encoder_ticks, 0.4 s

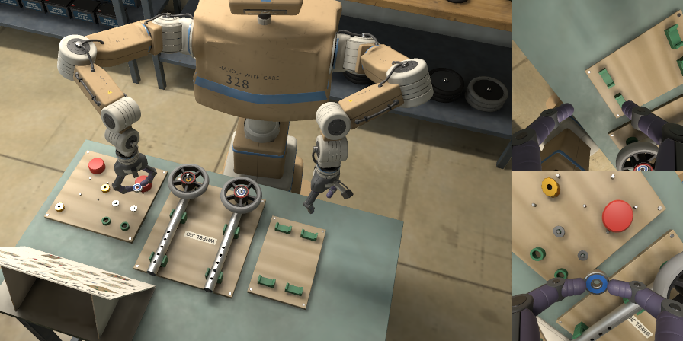R joints 113 41 -119 105 -73 12 25, 393 -316 104, 1 -1 -100, -60 80 -1, 21, tips 0 -20 130, 0 18 130. L joints 124 24 -119 102 -70 25 -53, 399 218 171, 0 0 -100, 79 -62 0, 57, tips 0 37 146, 0 -36 147. Torso joints 504. Base. Camera 1173 145 1344, -59 -8 -81, -15 99 1
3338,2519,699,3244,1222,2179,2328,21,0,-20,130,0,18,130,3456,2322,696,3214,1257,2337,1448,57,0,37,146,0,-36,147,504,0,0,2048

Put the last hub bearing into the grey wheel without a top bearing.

3377,2385,729,3363,1263,2211,2580,7,0,-15,128,0,9,127,3455,2323,696,3214,1258,2336,1448,57,0,37,146,0,-37,147,504,0,0,2048
